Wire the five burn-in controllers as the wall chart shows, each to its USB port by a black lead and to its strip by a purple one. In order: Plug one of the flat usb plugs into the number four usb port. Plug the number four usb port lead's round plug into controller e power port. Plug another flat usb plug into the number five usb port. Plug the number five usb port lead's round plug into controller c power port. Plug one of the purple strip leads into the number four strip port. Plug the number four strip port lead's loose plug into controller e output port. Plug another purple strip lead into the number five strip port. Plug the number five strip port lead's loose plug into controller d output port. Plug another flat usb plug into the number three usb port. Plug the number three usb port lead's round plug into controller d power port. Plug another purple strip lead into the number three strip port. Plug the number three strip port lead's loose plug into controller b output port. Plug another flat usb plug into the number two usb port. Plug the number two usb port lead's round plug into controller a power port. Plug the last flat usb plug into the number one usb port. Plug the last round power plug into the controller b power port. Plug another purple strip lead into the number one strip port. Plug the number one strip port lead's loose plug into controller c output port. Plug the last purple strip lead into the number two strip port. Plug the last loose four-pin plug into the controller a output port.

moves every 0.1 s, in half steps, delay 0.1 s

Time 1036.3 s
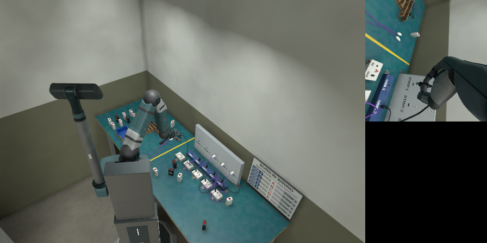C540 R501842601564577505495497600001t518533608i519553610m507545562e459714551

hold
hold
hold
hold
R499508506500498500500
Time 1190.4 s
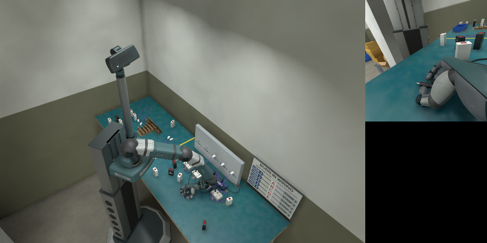C540 R508905515452565441422499563010t518529606i518565607m506544574e507801524

hold
Rt500497500i501496500
Ri500495500
hold
Ri500495500
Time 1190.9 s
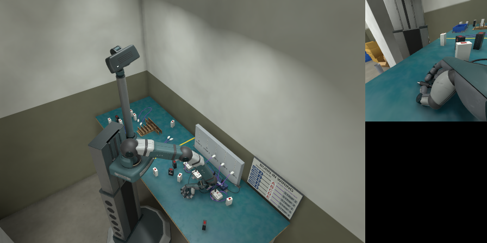C540 R508906515451565441423499563008t518528606i518558608m506544574e507801524

R499504504i501495500
Ri501495500
Rt500501500i500499500
R500504502t500504499i500498498m500500499
Rt500506498i500497497m500500497
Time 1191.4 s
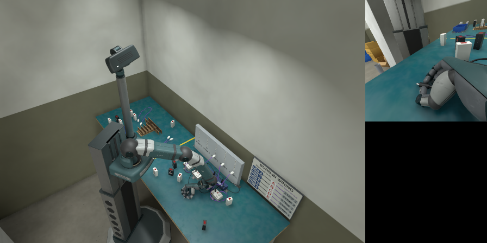C540 R508906515452565441422499563006t518528606i519553608m506543574e507801524

Rt500506498i501495497
Rt500505498m500500497
Ri501494498m501500497
Rt500505498
Ri501493497m501500497
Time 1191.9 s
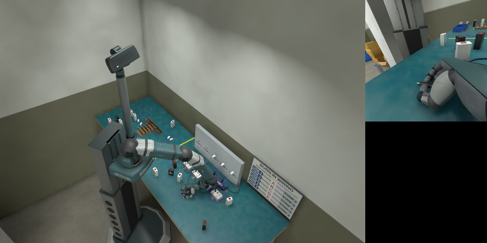C540 R508906515452565441422499563002t519533606i519554608m506545571e507801524

Rm500500497
Rt500505497i502492495m500500497
hold
Rm500500497
hold
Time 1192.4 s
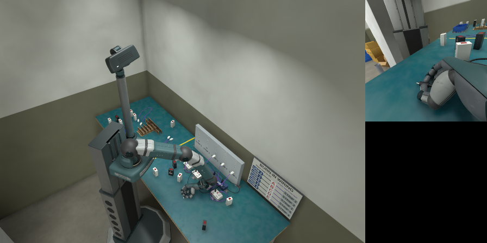C540 R508906515452565441422499563001t519533607i520554609m506546569e507801524

R498500502
R498492502t499505497i500491495m500500497
R498484500
R500478500t499503498i500493496m500500497
R500474500t500502498i501494497m500499499
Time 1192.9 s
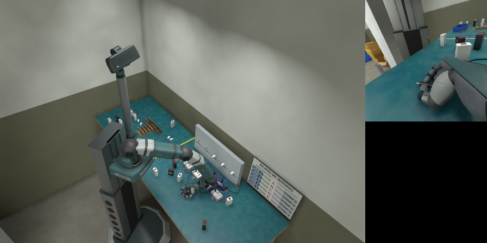C540 R508904515452564441422500563001t518534607i519554609m506546565e508799524

R500472500m500499501
R500478500
R500488500m500499502
hold
hold
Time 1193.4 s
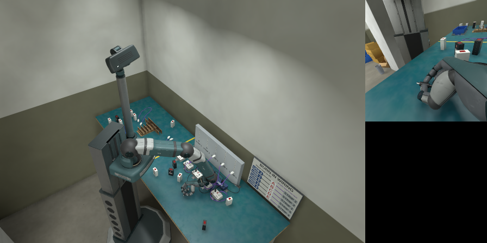C540 R508898515452564441422500563000t518534607i519554609m506544566e509793524

R500500500
R500492502501500496500t500505497i502491495m500500501
R501482506501498492500t501509495i503487492
R502464514503496484500t501513493i503485490m500501499
R501448520504494478500m500501498
